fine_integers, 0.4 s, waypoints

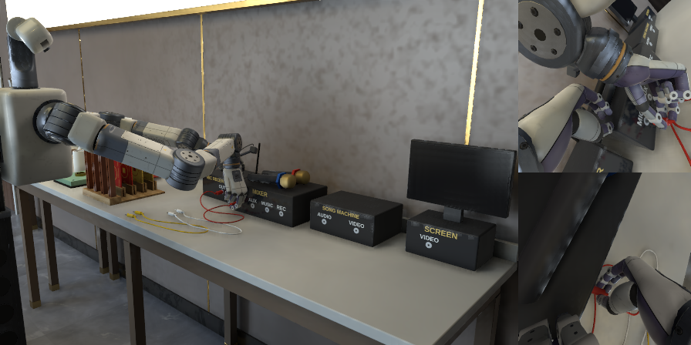R 607 -301 846, 7 49 -87, -16 -86 -49, 7, tips 13 36 124, 24 58 126, 6 58 125, -10 42 56, -22 42 51. L 665 -260 930, 42 -20 -89, -51 76 -41, 10, tips 15 -35 124, 24 -60 126, 6 -60 125, -10 -40 66, -22 -39 60. Base. Camera -479 -1475 1326, 70 67 -22, 69 -72 0
60720,-30139,84610,-26180,2323,-412,734,1343,3571,12417,2371,5820,12616,587,5790,12502,-1046,4216,5601,-2209,4225,5080,66536,-25972,93001,-8710,26185,-4635,1031,1478,-3489,12435,2354,-6031,12554,601,-6010,12528,-987,-4004,6635,-2151,-3931,5953,0,0,0

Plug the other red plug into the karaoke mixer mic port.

62479,-30032,84519,-26166,2332,-450,0,1681,5640,11635,2135,4544,12133,537,5007,12101,-1068,4239,5590,-2142,4145,5142,66639,-26060,91969,-8754,26250,-4594,2498,2065,-1969,12645,2377,-6044,12471,683,-6059,12543,-993,-4044,6630,-2129,-3933,5963,1,0,2
